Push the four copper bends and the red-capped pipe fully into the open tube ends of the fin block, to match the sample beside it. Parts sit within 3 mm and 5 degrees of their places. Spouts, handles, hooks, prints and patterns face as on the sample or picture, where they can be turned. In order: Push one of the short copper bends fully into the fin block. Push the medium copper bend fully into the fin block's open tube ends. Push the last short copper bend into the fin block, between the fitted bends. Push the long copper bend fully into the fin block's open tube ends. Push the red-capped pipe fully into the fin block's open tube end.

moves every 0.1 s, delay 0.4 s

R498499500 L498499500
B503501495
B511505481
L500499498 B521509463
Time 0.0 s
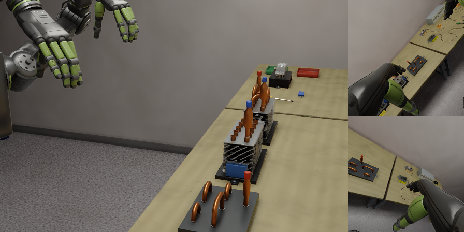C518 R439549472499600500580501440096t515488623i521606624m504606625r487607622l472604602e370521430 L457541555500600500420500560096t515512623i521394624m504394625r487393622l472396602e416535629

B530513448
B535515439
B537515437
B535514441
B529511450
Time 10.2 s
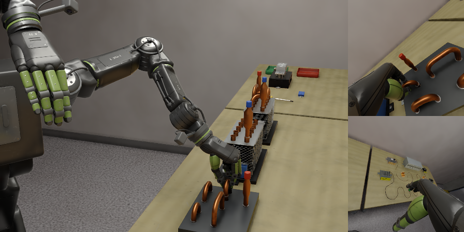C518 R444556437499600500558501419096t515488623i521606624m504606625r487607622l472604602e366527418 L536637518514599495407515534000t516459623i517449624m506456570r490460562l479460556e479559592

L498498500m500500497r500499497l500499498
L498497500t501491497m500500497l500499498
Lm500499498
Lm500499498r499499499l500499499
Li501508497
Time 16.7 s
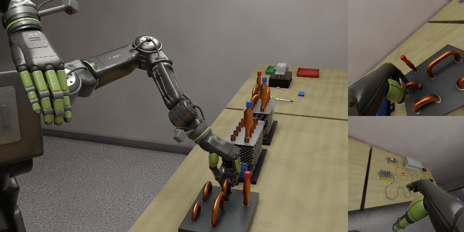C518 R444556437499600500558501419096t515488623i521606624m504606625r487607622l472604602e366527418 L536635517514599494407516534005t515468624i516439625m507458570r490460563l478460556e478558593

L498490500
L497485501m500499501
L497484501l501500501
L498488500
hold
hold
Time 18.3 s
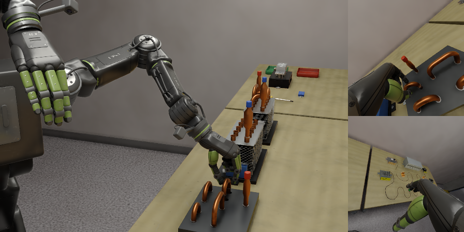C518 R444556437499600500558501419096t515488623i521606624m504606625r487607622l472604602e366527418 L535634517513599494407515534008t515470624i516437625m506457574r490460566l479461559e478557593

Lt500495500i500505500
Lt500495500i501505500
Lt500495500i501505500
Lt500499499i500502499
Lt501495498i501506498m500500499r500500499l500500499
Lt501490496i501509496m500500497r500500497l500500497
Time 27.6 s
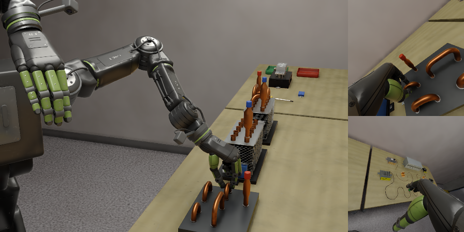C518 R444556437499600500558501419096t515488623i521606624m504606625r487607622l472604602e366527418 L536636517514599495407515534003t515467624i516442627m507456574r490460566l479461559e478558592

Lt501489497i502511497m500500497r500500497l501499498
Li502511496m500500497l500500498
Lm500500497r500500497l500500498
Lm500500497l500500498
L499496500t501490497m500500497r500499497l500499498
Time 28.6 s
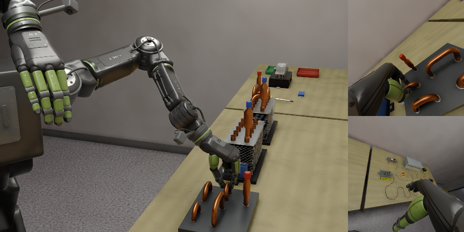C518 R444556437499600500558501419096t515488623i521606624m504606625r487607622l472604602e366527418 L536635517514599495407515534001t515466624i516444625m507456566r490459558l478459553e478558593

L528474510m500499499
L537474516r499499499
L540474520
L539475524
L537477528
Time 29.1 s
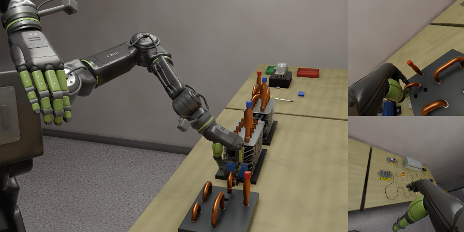C518 R444556437499600500558501419096t515488623i521606624m504606625r487607622l472604602e366527418 L541625519514599495407515534002t515466624i516443626m507455563r490458556l478458551e476554594

L534478531
L530479535
L527479539
L521480544500499500500
L515483546
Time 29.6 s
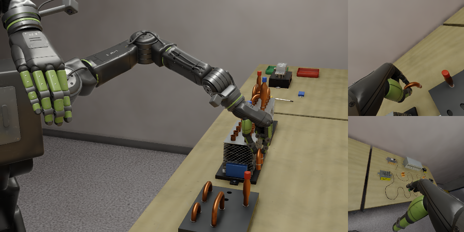C518 R444556437499600500558501419096t515488623i521606624m504606625r487607622l472604602e366527418 L565612533514599495407515534002t515466624i516443626m507455563r490457556l478458551e477554592

L509484548
L503485550
L496487552
L491490551
L485493550
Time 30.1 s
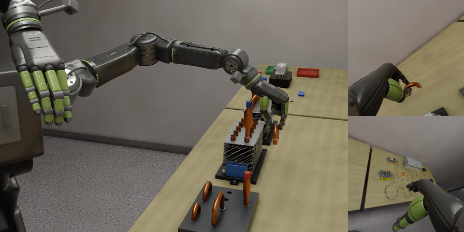C518 R444556437499600500558501419096t515488623i521606624m504606625r487607622l472604602e366527418 L577603556513599495407514533002t515466624i516443626m507455563r490457556l478458551e476556594

L482496548
L480501543
L481504535
L486507522
L491508511
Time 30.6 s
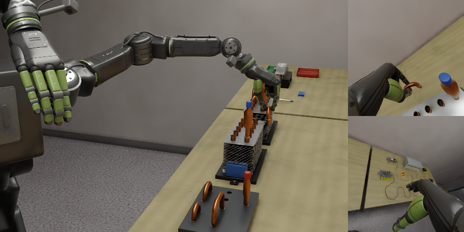C518 R444556437499600500558501419096t515488623i521606624m504606625r487607622l472604602e366527418 L574599581514599495407514533002t515466624i516443626m507455563r490457556l478458551e468556601

L496505503
L498501500
hold
hold
L499498499
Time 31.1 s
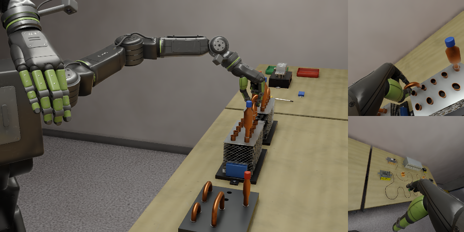C518 R444555438499600500558501419096t515488623i521606624m504606625r487607622l472604602e366527418 L567603595514599495407514533002t515466624i516443626m507455563r490457556l478458551e463558605

L500499498500499501500
L502501497501499503500t502489497
L503502496502499503500
L503503495501499503500
L501503497501500502500
L500502498
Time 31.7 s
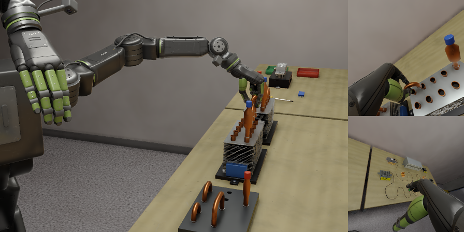C518 R444555438499600500558501419096t515488623i521606624m504606625r487607622l472604602e366527418 L567603595512599495406513532002t515466624i516443626m507455563r490457556l478458551e464558604

L499501500
L498501500
L498501499
L499501499
L499501499
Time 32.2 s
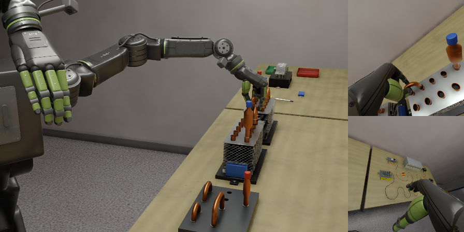C518 R444556437499600500558501419096t515488623i521606624m504606625r487607622l472604602e366527418 L569606593508600498406509532002t516466624i516443626m507455563r490457556l478458551e467558602

hold
hold
Lt501491497i501509497
Lt501496499i501504499
Lt500501500i500499500
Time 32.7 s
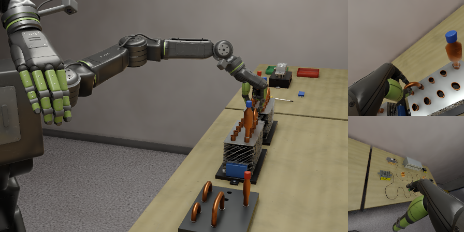C518 R444556437499600500558501419096t515488623i521606624m504606625r487607622l472604602e366527418 L569607593508600498406509532002t516466624i516443626m507455563r490457556l478458551e466559603

Lt500502500i500498500
Lt500504500i499496500
L499498500
Li499496500m500500501r500500501
Lt500499500m500499503r500503503l500500503
Lt500499500m500501506r500502506l501502505
L498497499m499502508r500501504l501503505
L498495499r500500506l501502504
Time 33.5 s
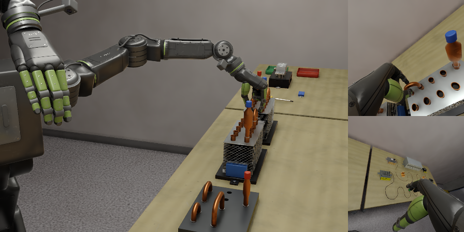C518 R444556437499600500558501419096t515488623i521606624m504606625r487607622l472604602e366527418 L569607594509600498406509532008t515470624i515439626m507455563r490457556l478458551e467559603

L499493500500500502500m499499503l500500503
L499492500501501504500i501503499m500500503r500500504l500500503
L500492498501501505500t500496500i501507499m500500503
L500492498502501505500i501506500
L500494499501501504500t500496500r500500501
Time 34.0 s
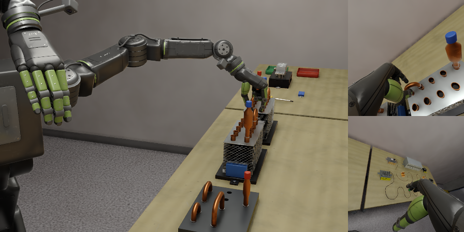C518 R444556438499600500558501419096t515488623i521606624m504606625r487607622l472604602e366527418 L569605594507600498406508532008t515469624i515436626m506456571r490460564l479461557e467558602

L499497499t499496500i500504500
L498500500t499496500i500505500
L498501500t500496500i501505500
L498501500t500496500i501505500
L499503499t500496500
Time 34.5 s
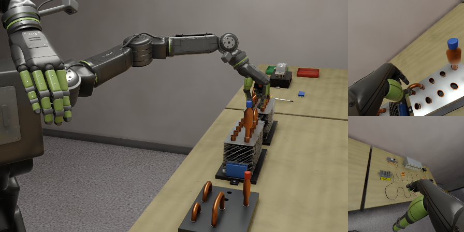C518 R444556437499600500558501419096t515488623i521606624m504606625r487607622l472604602e366527418 L569603593500600499406500534000t515465624i516443626m506456574r490460566l478461559e471558599

L499504499t500496500
L499505499t500497499i500505499
L499507500t501493497i501508497m500500498r500500498l501500499
L499509500t501493497m500500497r500500497l501500497
L499512500m500500497
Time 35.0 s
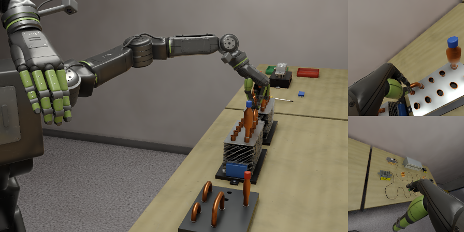C518 R444556437499600500558501419096t515488623i521606624m504606625r487607622l472604602e366527418 L569604593500600499406501534000t515461625i517449626m506456574r490460566l478461559e471558599

L499518500m500500497r500500497
L500521499m500500497r500500497l500499498
L501519499
L500520499m500500497r500499498l500499498
L501522500
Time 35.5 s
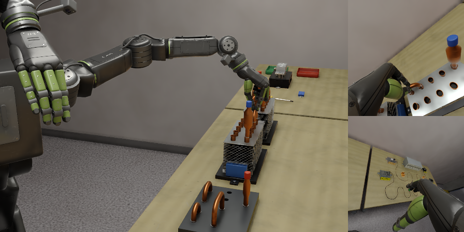C518 R444555437499600500558501419096t515488623i521606624m504606625r487607622l472604602e366527418 L568606594501600499406501533000t515461624i517450625m506456571r490460563l479461557e471559599

hold
hold
hold
L501517499
L501510499
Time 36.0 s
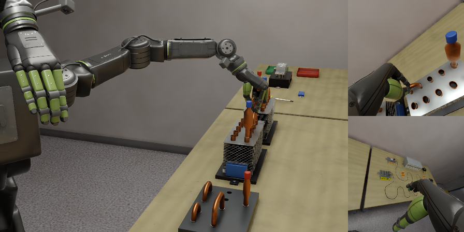C518 R443555437500600501558501419096t515488623i521606624m504606625r487607622l472604602e366527418 L568607593503600498406503533000t514461624i517450625m506456567r490459560l479459554e471560599

L501501499
L501491499t501494498i501505498
L500486499t500498500i500501500
L497485499t500507500i499491500m500500502r500500502l500500501
L496489499t500508500i498488500m500500504r500501503l500500502
L497494499t501508500m500500505r500501504
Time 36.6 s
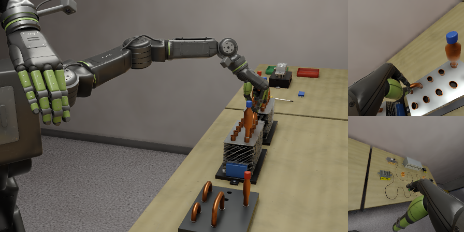C518 R444556438499600500559501419096t515488623i521606624m504606625r487607622l472604602e366527418 L569607593500600499406500534000t515461624i517450625m506456567r490459560l479459554e472559599

Lm500500505l500500502
Lm500500502r500500502
Li500498500m500500502r500500502l500500502
hold
hold
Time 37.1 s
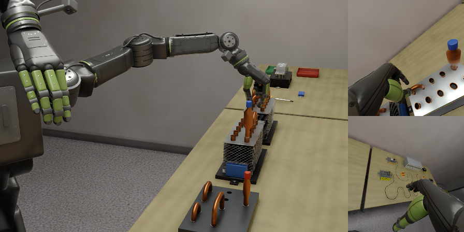C518 R444555437499600500558501419096t515488623i521606624m504606625r487607622l472604602e366527418 L569602593500600499406500534007t515469624i515439625m506456572r490460564l478459556e471558599

L497499500l500501501e503505500
Ll501501501e503512501
L499500499e505515500
L499500499e503515500
L498500500e503515500
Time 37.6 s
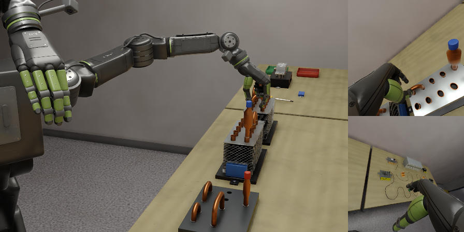C518 R444556437499600500558501419096t515488623i521606624m504606625r487607622l472604602e366527418 L569602593500600499406500534008t515470624i516437625m506456574r490460566l478460558e471559599

L498500499e506514499
L498500499500500501500e505510497
Le505506497
hold
hold
